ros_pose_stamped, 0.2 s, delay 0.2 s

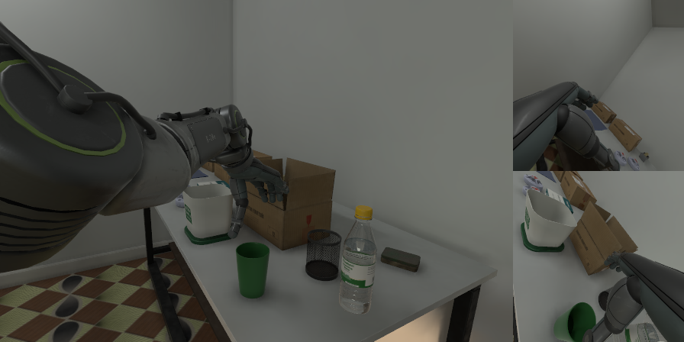R 522 -566 156, 7 -12 -99, 99 -12 8, 114, tips 18 -38 129, 25 149 130, 5 149 131, -15 150 127, -35 145 104. L 662 363 291, 55 -82 -17, -82 -50 -29, 114, tips 18 13 147, 25 -124 148, 5 -124 149, -15 -125 145, -33 -123 122. Camera -63 -742 407, 94 27 -22, 28 -96 2
right_pose: {position: {x: 0.5222, y: -0.5663, z: 0.1563}, orientation: {x: 0.749, y: 0.659, z: -0.014, w: 0.067}}
right_gripper: {position: 0.1142}
right_thumb: {thumb_x: 0.0177, thumb_y: -0.0384, thumb_z: 0.1290}
right_index: {index_x: 0.0252, index_y: 0.1493, index_z: 0.1304}
right_middle: {middle_x: 0.0051, middle_y: 0.1495, middle_z: 0.1307}
right_ring: {ring_x: -0.0148, ring_y: 0.1504, ring_z: 0.1266}
right_little: {little_x: -0.0353, little_y: 0.1445, little_z: 0.1045}
left_pose: {position: {x: 0.6618, y: 0.3632, z: 0.2914}, orientation: {x: 0.615, y: -0.453, z: 0.609, w: 0.215}}
left_gripper: {position: 0.1142}
left_thumb: {thumb_x: 0.0179, thumb_y: 0.0126, thumb_z: 0.1470}
left_index: {index_x: 0.0251, index_y: -0.1241, index_z: 0.1484}
left_middle: {middle_x: 0.0047, middle_y: -0.1245, middle_z: 0.1491}
left_ring: {ring_x: -0.0149, ring_y: -0.1253, ring_z: 0.1447}
left_little: {little_x: -0.0334, little_y: -0.1230, little_z: 0.1224}

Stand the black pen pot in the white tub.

right_pose: {position: {x: 0.5580, y: -0.6694, z: 0.1426}, orientation: {x: 0.670, y: 0.728, z: -0.087, w: 0.113}}
right_thumb: {thumb_x: 0.0178, thumb_y: -0.0387, thumb_z: 0.1285}
right_middle: {middle_x: 0.0052, middle_y: 0.1487, middle_z: 0.1315}
right_ring: {ring_x: -0.0147, ring_y: 0.1500, ring_z: 0.1270}
right_little: {little_x: -0.0357, little_y: 0.1458, little_z: 0.1028}
left_pose: {position: {x: 0.6626, y: 0.3628, z: 0.2910}, orientation: {x: 0.615, y: -0.452, z: 0.609, w: 0.215}}
